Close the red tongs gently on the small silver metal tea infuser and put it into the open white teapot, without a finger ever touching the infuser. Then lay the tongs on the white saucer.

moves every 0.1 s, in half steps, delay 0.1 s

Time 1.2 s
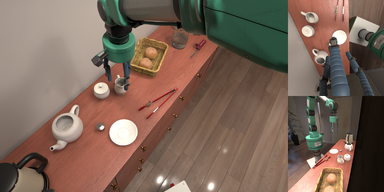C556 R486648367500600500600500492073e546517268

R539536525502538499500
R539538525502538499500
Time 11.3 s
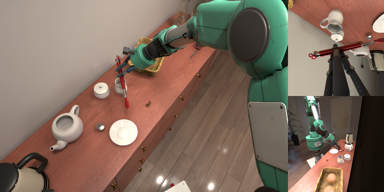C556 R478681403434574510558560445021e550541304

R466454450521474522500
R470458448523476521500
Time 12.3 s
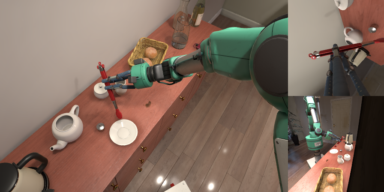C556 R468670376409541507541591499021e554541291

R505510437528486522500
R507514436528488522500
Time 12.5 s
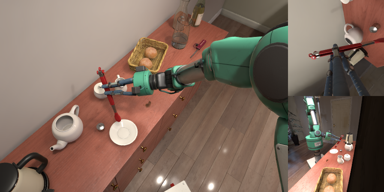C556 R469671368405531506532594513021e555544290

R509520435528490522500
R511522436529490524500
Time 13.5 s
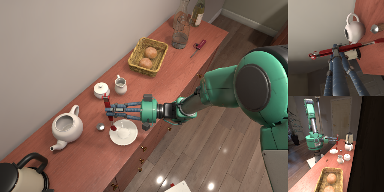C556 R473678349400507504508590543021e556556294

hold
hold
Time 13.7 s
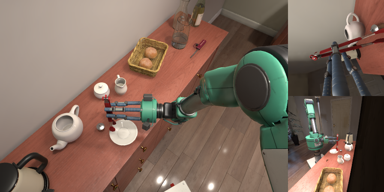C556 R473678349400507504508590543046e556557294

hold
R500498500500500500497
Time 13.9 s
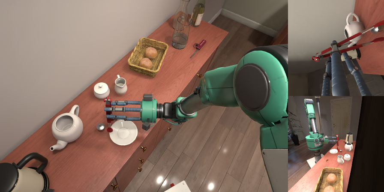C556 R473678349400507504508590543046e556556294

hold
hold
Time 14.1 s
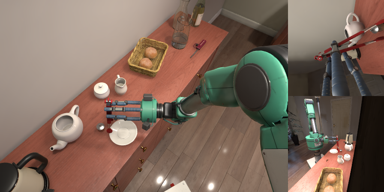C556 R473678349400507504508590543046e556556294

hold
hold
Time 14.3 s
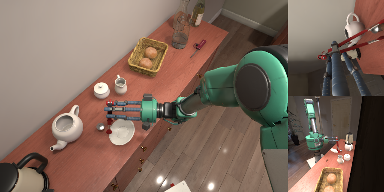C556 R473678349400507504508590543044e556556294

hold
hold
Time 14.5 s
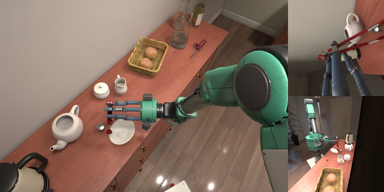C556 R473678349400507504508590543044e556556294

hold
hold
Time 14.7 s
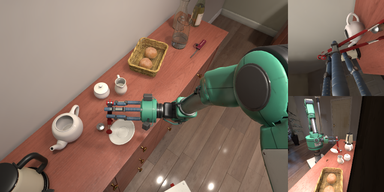C556 R473678349400507504508590543044e556556294

hold
hold
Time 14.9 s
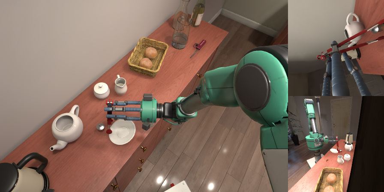C556 R473678349400507504508590543044e556556294

hold
hold
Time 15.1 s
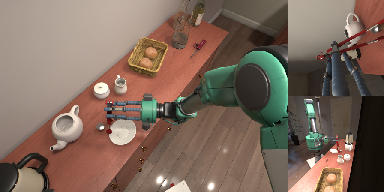C556 R473678349400507504508590543044e556556294

hold
R500500500500500500495
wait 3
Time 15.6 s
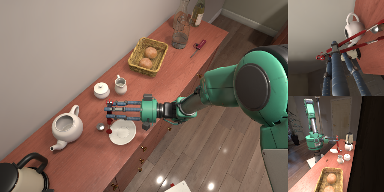C556 R473678349400507504508590543044e556556294

hold
hold
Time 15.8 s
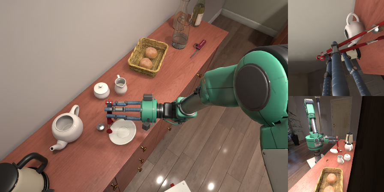C556 R473678349400507504508590543040e556556294

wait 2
R497496499
R496494500501500497500
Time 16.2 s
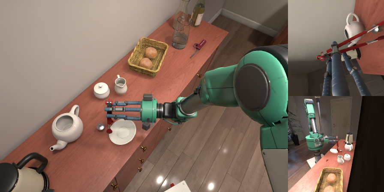C556 R473678349400507504508590543040e556556294

R493490500501500494500
R491488501500498493500
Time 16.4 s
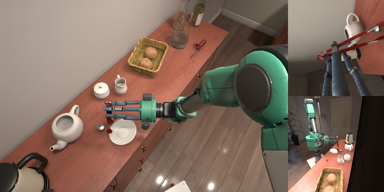C556 R472677349400509504510590543040e556555293

R488486500499498491500
R489486502499498491500
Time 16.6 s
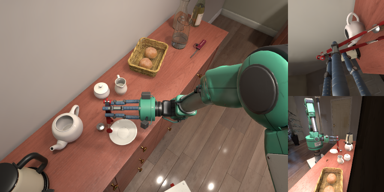C556 R470676349401512503512590543040e556553291

R492488498500498493500
R494492502
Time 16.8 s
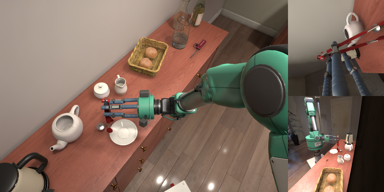C556 R470675349401515502515589543040e555551289

hold
hold
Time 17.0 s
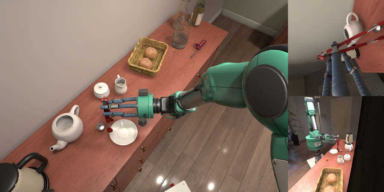C556 R469674349401516502515589543040e555550288

hold
R496500498
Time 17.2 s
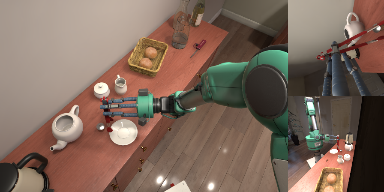C556 R469674349401516502515589543040e555550288

R492500498
R482500497
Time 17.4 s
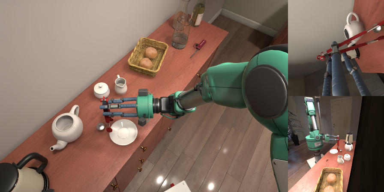C556 R469674349401515502515589543040e555550288

R476502499
R470508498
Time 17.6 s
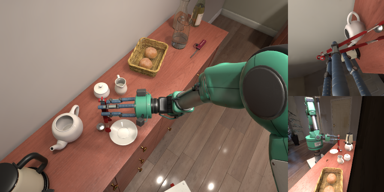C556 R466674349401515502515589543040e554551288

R468510499
R467512500
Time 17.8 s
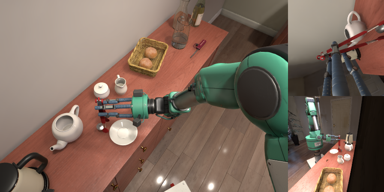C556 R463676349401515502515589543040e553551289

R469510500
R477508501
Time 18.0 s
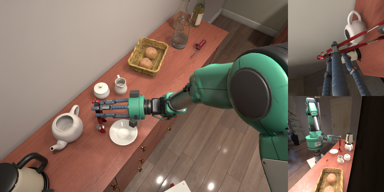C556 R459677349401515502515589543040e551552290

R486504500
hold
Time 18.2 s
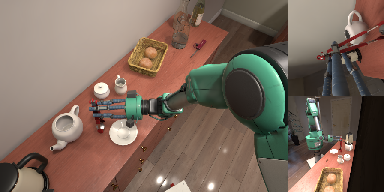C556 R457678349401515502515589543040e549553291

hold
R503500501500502500490
